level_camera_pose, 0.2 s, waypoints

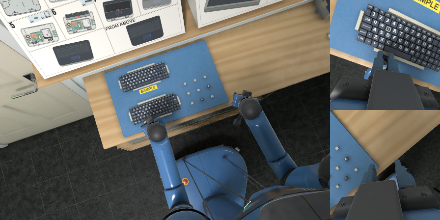R 321 1229 275, 9 90 42, 98 0 -21, 45. L -93 1300 172, -19 93 33, 86 0 51, 13. Base. Camera 1342, -2 98 17, 100 2 0
R580807319509590542598500479045 L477825293481593533586500551013 B500500500

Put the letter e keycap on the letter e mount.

L475824295473592528573500569000 B499500500
